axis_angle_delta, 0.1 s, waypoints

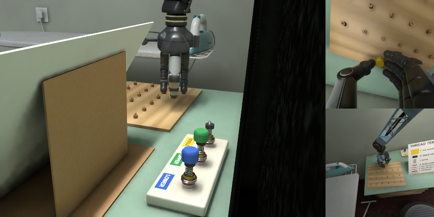R 675 303 824, 0 0 -100, -20 98 0, 24, tips 0 -24 176, 30 18 178, 0 23 178, -30 20 177. Camera 843 -566 1077, -21 92 -34, 97 23 2

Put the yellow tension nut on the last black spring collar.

position: 0.5 -0.6 1.3; rotation: 0.59 -0.02 0.80 0.2; gripper: 0.9; thumb: 0.0 0.3 -0.1; index: 0.0 0.1 0.0; middle: 0.0 -0.3 0.0; ring: 0.0 0.0 0.0
